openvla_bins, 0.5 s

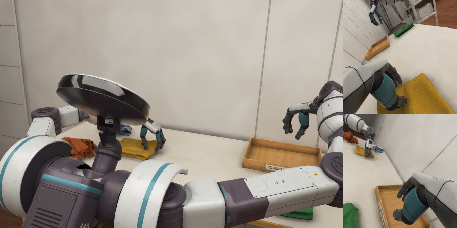R 530 81 1347, -9 90 42, -41 -42 81, 36, tips 22 30 153, 30 86 155, 6 86 154. L -105 174 1633, -3 95 30, -96 -11 27, 39, tips 22 -28 153, 29 -87 155, 6 -88 154. Base. Camera 1487, 3 -95 -30

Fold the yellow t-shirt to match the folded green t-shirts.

128 128 128 128 128 128 76 128 128 128 128 128 128 128 128 128 128 138 131 128 128 128 84 128 128 128 128 128 128 128 128 128 128 128 128
